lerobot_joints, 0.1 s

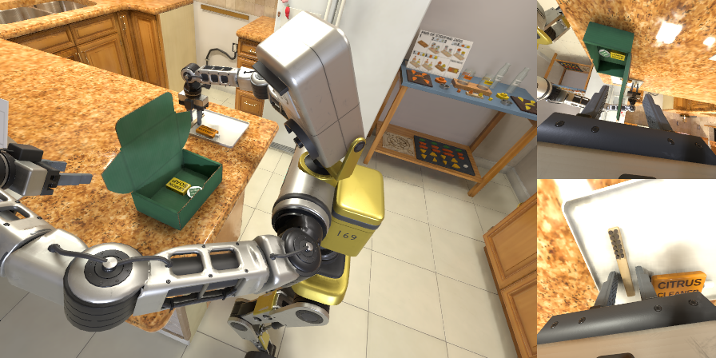R joints 99 37 -118 42 -68 82 -87, 582 -396 17, 0 0 -100, -100 3 0, 32. L joints 114 41 -105 52 -27 95 -79, 530 210 252, -9 -76 -65, 99 -12 0, 60. Torso joints 392. Base. Camera 77 496 677, 11 -71 -69, -95 -28 13
{"right_j1.pos": 99.5, "right_j2.pos": 36.8, "right_j3.pos": -117.8, "right_j4.pos": 41.9, "right_j5.pos": -68.2, "right_j6.pos": 81.6, "right_j7.pos": -86.5, "right_grip.pos": 29, "left_j1.pos": 113.9, "left_j2.pos": 40.6, "left_j3.pos": -104.7, "left_j4.pos": 52.2, "left_j5.pos": -26.5, "left_j6.pos": 95.0, "left_j7.pos": -78.5, "left_grip.pos": 55, "t1.pos": 391.5, "forward.pos": 0.0, "left.pos": 0.0, "turn_left.pos": 0.0}

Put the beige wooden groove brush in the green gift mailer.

{"right_j1.pos": 99.3, "right_j2.pos": 36.9, "right_j3.pos": -117.6, "right_j4.pos": 41.9, "right_j5.pos": -68.1, "right_j6.pos": 81.2, "right_j7.pos": -86.7, "right_grip.pos": 8, "left_j1.pos": 113.9, "left_j2.pos": 40.6, "left_j3.pos": -104.7, "left_j4.pos": 52.2, "left_j5.pos": -26.5, "left_j6.pos": 95.0, "left_j7.pos": -78.5, "left_grip.pos": 55, "t1.pos": 391.5, "forward.pos": 0.0, "left.pos": 0.1, "turn_left.pos": 0.0}
